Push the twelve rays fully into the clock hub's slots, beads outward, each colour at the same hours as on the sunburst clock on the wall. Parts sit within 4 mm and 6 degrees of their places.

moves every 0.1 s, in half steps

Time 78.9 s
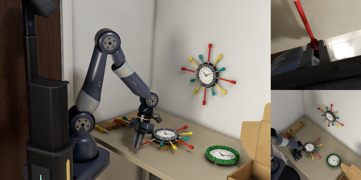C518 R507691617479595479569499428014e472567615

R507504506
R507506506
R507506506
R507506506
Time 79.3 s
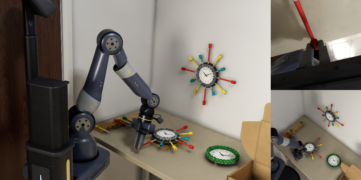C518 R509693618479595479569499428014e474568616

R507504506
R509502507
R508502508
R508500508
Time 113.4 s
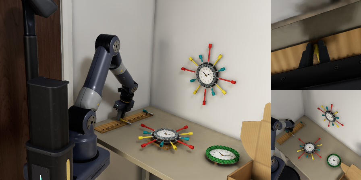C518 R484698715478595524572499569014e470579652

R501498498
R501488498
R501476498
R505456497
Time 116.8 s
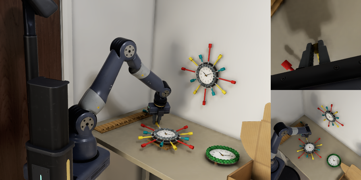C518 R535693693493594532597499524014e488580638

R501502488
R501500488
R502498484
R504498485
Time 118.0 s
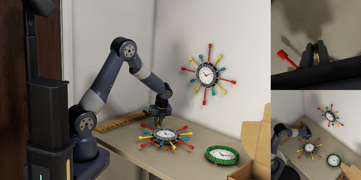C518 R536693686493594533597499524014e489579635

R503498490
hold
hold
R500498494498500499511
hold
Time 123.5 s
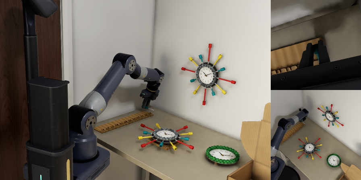C518 R521689748475593527573500568014e489605669

R523442461500520500500
R538458438500536500500
R553474415500552500500
R561490399500566500500
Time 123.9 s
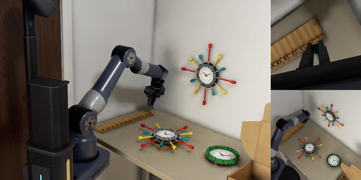C518 R530682733484593533591500542014e489593659

R568496390501576498500
R568498390501574498500
R568498390500570500500
R567500394500558500500
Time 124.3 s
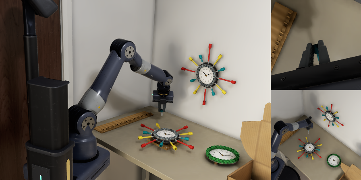C518 R545682710504593537599500489014e488583644

R561504399498542499500
R551512415498526499500
R535522433500514500500
R520530452
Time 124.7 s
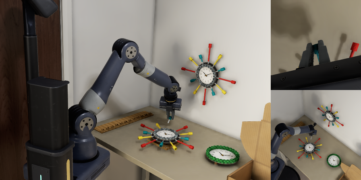C518 R555685693510593536596500472014e491581636

R507532469
R499528481
R497516489
R497506495
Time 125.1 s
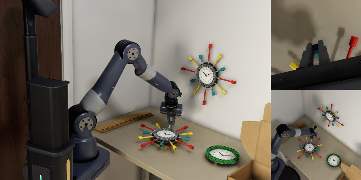C518 R555690689510593536596500472014e493582635

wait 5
R498500499
hold
hold
hold
hold
R497500495
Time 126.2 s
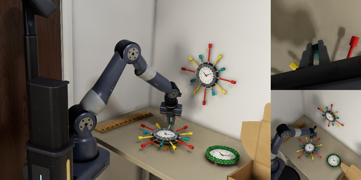C518 R555691689510593536596500472014e493582635

R496504493
R496504491
R496506491
R497504489
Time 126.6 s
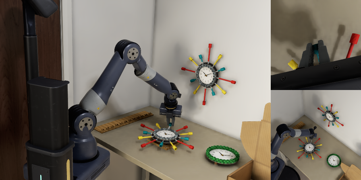C518 R555692688510593536596500472014e493582635

R497504489
R497502489
R497500489
R495500488
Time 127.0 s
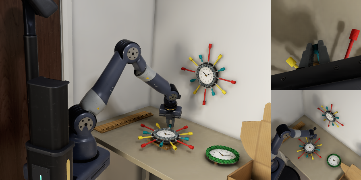C518 R554692686510593536596500472014e493582634

R494500486
R494500486
R494498486
R496498486
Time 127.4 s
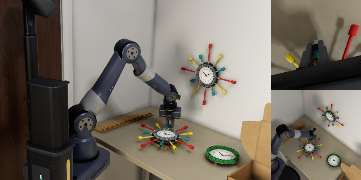C518 R554692683511593536596500472013e492581633

R494498486
R494498486
R494498484
R494498484
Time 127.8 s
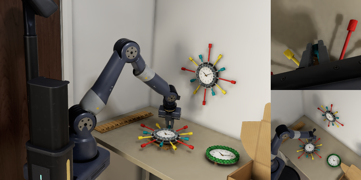C518 R553692681511593536596500472013e492580631

R496498486
R496498491
R496500491
hold
hold
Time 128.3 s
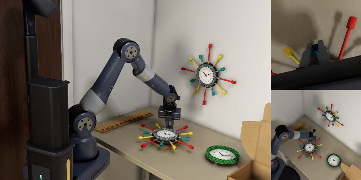C518 R553692680511593536596500472013e492580631

R496500493498500501511
hold
R497498495
R499494502
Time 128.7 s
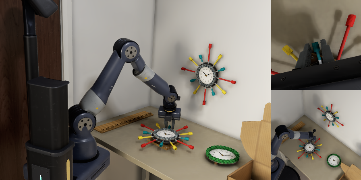C518 R553692679510593535596500472024e492580630

R499480504
R498458501
R490420499
R477390502499500498500
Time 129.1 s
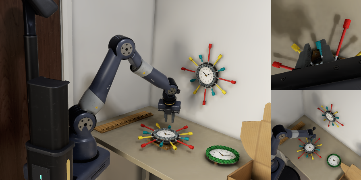C518 R551680679510593535596500472024e487576628

R451386505
R423404508497502495500
R395440510493502494500
R378472514492502492500
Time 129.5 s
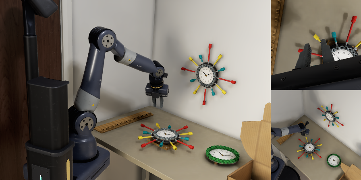C518 R532662681515594532596495471024e466567621

R373492515492502492500
R378498512493500494500
R400502509495500496500
R426502506495500496500
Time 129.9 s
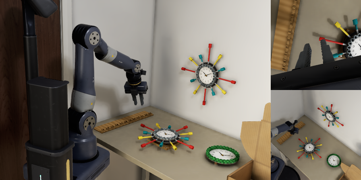C518 R508662684520594527595488471024e451563614

R455500504
R479500502
R494500500499500502500
R500500500
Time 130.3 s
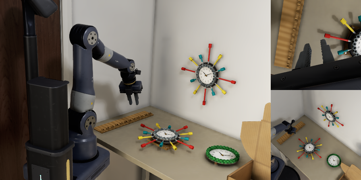C518 R504662684520594526595488471024e448563612

hold
hold
hold
hold
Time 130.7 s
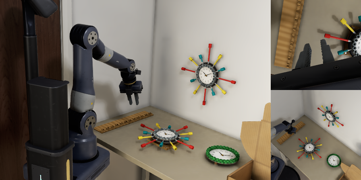C518 R504662685520594526595488471024e448563612

hold
hold
hold
hold
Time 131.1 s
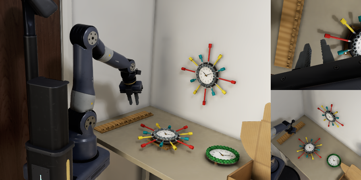C518 R504662685520594526595488471024e448563612

done
